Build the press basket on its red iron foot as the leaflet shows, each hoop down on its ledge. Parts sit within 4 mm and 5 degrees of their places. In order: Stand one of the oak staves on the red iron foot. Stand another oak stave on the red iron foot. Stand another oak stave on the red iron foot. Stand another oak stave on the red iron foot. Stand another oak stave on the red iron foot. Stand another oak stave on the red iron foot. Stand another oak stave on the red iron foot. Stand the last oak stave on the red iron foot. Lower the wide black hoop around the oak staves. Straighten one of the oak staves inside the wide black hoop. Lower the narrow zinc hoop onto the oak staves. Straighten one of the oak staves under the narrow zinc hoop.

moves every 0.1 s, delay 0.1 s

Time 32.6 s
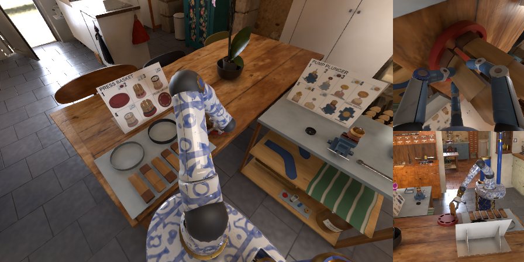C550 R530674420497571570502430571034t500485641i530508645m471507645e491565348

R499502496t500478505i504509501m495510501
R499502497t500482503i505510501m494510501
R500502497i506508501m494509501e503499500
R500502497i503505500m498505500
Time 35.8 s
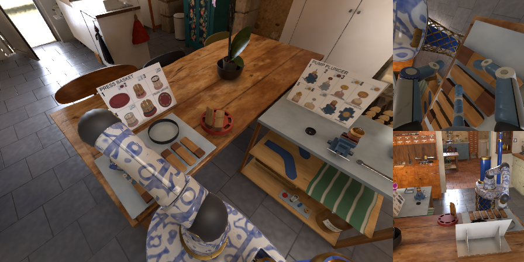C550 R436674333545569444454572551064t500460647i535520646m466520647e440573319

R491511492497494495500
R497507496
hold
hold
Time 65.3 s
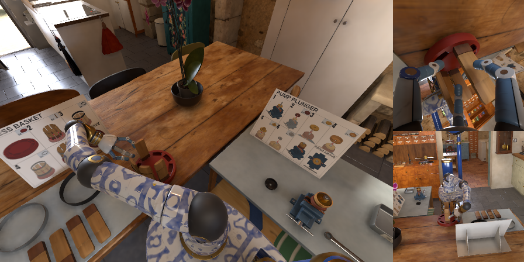C550 R417670364575566498562431537063t500461646i535520646m466520646e424610307

R492498477488471487500
R492497477488472486500
R492498478488473486500
R491498479488473486500
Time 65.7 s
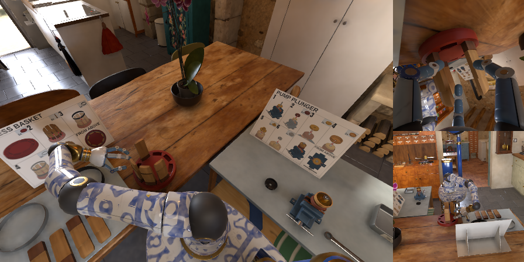C550 R414669355582553521525433569063t500461646i535520646m466520646e420611290

R491497480487473485500
R491497480487473484500
R490498481487474485500
R489499481487474485500
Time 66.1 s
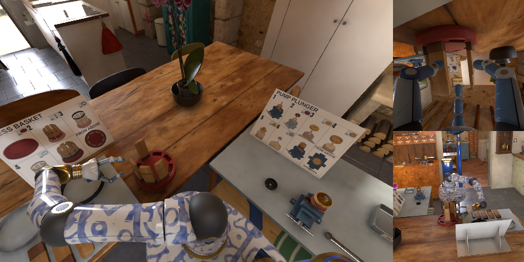C550 R409668345578540548475450583063t500461646i535520646m466520646e420609269

R488500481487474484500
R488501479487474483500
R487501479488474483500
R486501478488475483500e511491469
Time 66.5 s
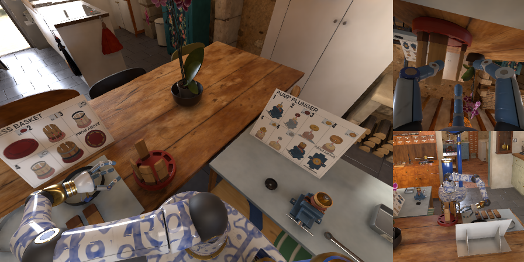C550 R404668339566535566439474575063t500461646i535520646m466520646e422606258

R485502476488475483500e511493470
R485502474489475482500e512491472
R485502473490475481500
R484502471490474481500
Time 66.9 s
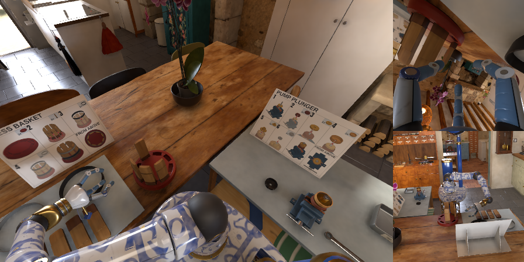C550 R396668327544533584410510543063t500461646i535520646m466520646e428601243

R483502469490474481500
R482501466492475481500
R482502465493475481500
R481502464493474481500
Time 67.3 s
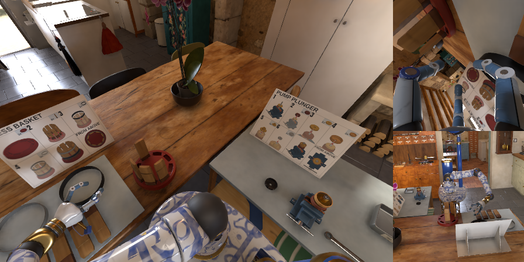C550 R389669316523536591407537509063t500461646i535520646m466520646e433596236

R481501464494473481500
R481502464495474481500
R480502464495474481500
R479502464496473481500
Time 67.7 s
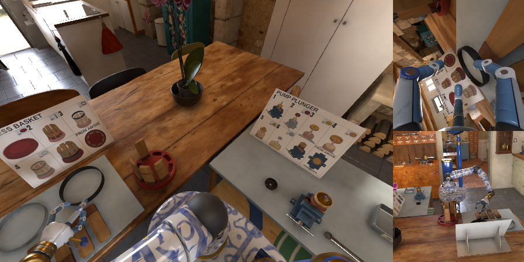C550 R380670300498541591426561471063t500461646i535520646m466520646e439590230

R480503465497473481500
R480504466499473481500
R480505467499472482500
R481506468500472482500
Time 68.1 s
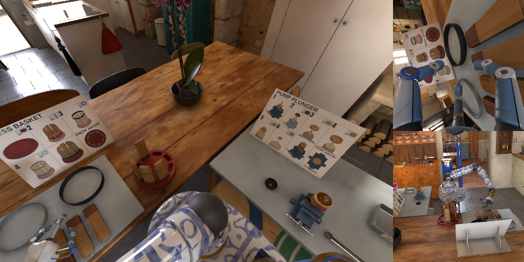C550 R370672285475549584464576445063t500461646i535520646m466520646e442584228

R481505469501472483500e504493499
R481506470502471483500e503493500
R482506470502472484500e501493503
R485506473502475486500
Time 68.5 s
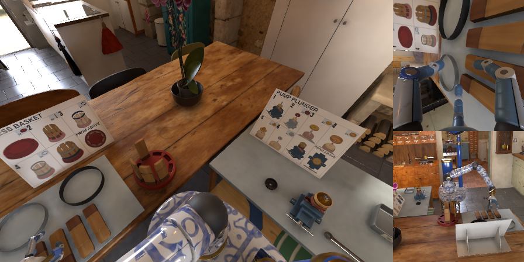C550 R361675270457557570511580442063t500461646i535520646m466520646e444581228

R488507478502478489500
R492509486502485493500
R496510492501492496500
R498506497500496498500
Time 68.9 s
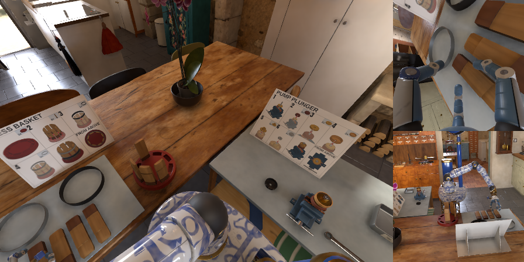C550 R355678260447563558541578453063t500461646i535520646m466520646e443580230

hold
hold
R500500500
R500501500
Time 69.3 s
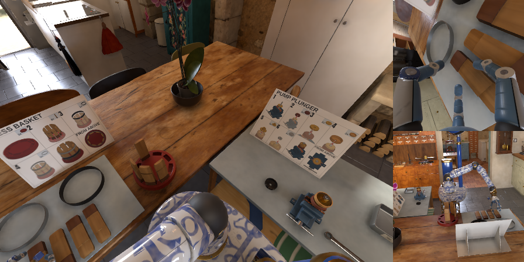C550 R354680259446563556544577455063t500461646i535520646m466520646e443581230

R498508501
R496515501
R497515500
R499511500
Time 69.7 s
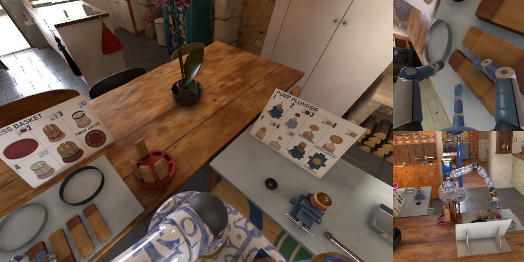C550 R353683259446563556544577455063t500461646i535520646m466520646e441584230

R499506499
R497503497
R496503496
R496503496i499503500
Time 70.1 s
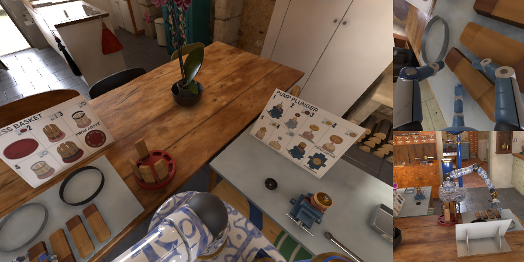C550 R352686259447563556544577455063t500461646i535518646m466520646e440587230

R495503495
R496503496i498503500
R498502498
R500501500
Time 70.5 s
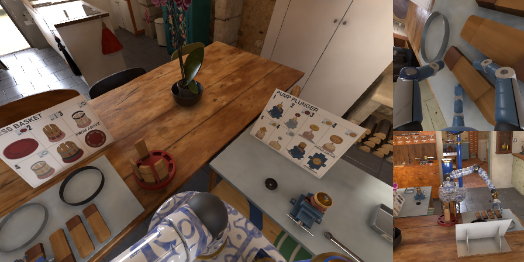C550 R351687257447564556544577455063t500461646i534520646m466520646e439589230

hold
R500500501i500500501
hold
hold
hold
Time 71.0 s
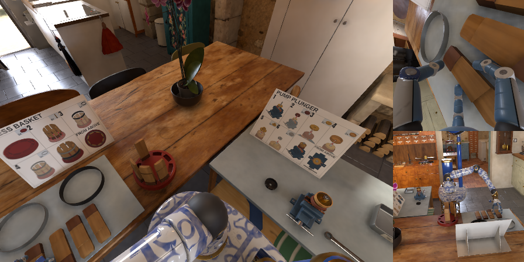C550 R351688257446563556544577455063t500461646i534520647m466519646e439589230

R500501500t500502500i497499500m502499500
Rt500508500i492496500m507496500
R501501500t500512500i489494500m510495500
R500501500t500501500i498499499m501500500
Rt500501499i493496497m507497498
R500499500t500507496i484492493m515493494
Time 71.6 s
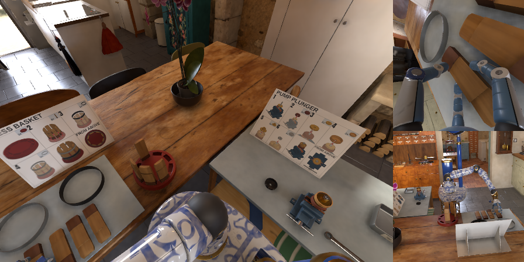C550 R351688257446563556544577455051t500469646i530516648m469516647e439589230

R501491500t500514495i478489491m521489491
R501481502499501500500
R505472510496504498500t500504498i480494492
R510467521493507496500
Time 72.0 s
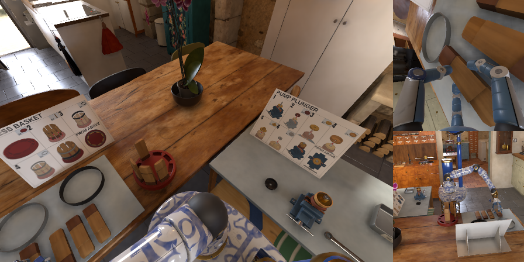C550 R351683258447564555544577453038t500480642i528509645m470510645e440582232

R518465534489511495500t500499500m520496493
R525466544486514494500i481496493
R529468548485515494500
R532470550485516494500
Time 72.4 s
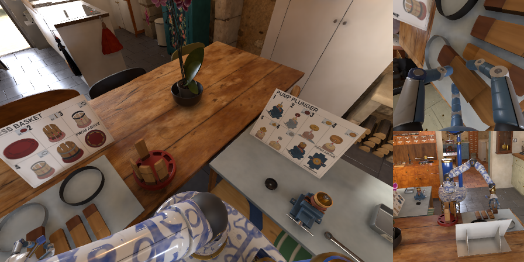C550 R359671271459575552541566437038t500480641i528509645m470509645e441567245

R534472550486516494500
R534473550487515494500e519467547
R535475550488515495500
R536476550489515496500
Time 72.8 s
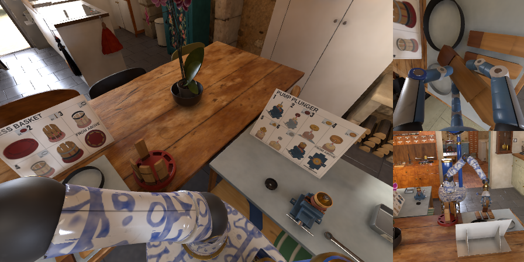C550 R374659292475587542529548417038t500480641i528508645m470509645e448550266

R536476549490515497500
R536476549490516497500
R536476550491516498500
R536475550492515499500
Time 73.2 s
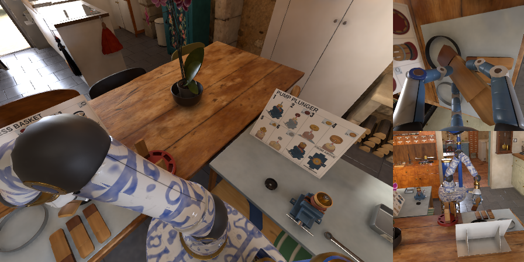C550 R390649312487594532511534406038t500480641i528508645m470509645e460540282

R536474549492515499500
R536475548492515500500
R537476548493515500500
R539476547493514500500
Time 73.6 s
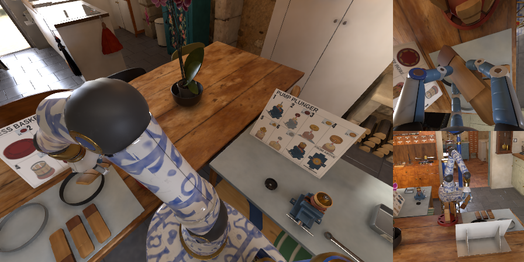C550 R406639333493597523490522403038t500480641i528508645m470509645e472535291

R541479546491514501500e517496510
R544483545490515502500e513498511
R547489542488515503500
R550497541486514504500
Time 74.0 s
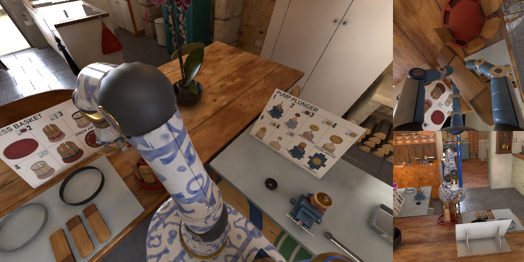C550 R424630352495599511468508406038t500480641i528508645m470509645e480533296

R551508539483513505500
R551518535480513507500
R548530531478512510500
R544540526477511513500
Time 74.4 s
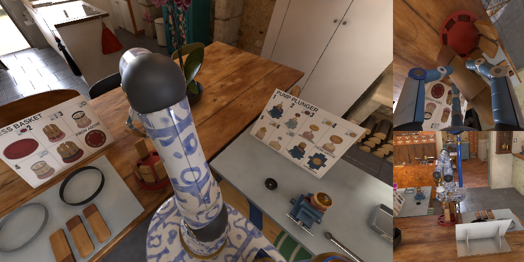C550 R445633367487598486450482415038t500480641i529508645m470509645e482536309

R538548519478510515500
R533550513479509516500e515544561
R524546506483508515500e517543551
R515539501488507513500e518537538
